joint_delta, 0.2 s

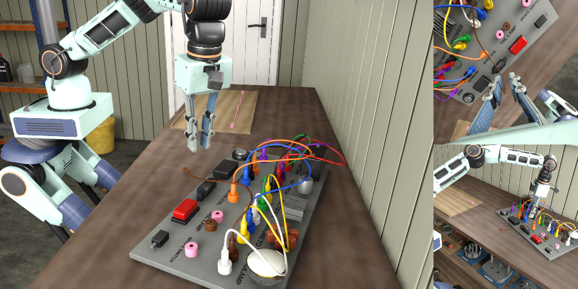R joints 12 58 -62 58 48 95 -8, 502 -355 162, -9 12 -99, -79 -61 -1, 19. Torso joints 266. Base. Camera 600 -1015 446, -8 91 -40, 100 9 0

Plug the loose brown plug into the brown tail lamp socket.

R538534532449517598583500 B500500500
